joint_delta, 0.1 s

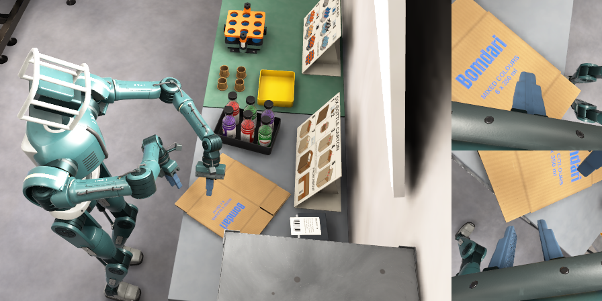R joints 99 -7 -117 100 -104 81 -130, 392 36 984, 39 -24 -89, 77 -45 45, 32. L joints 73 26 -85 76 99 -61 -48, 530 20 975, -1 -53 -85, -100 2 0, 0. Torso joints 498. Base. Camera 771 -1005 2703, -10 58 -81, 99 14 -2

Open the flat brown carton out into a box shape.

R501502500504500500502500 L501500500503499500503501 B517521511
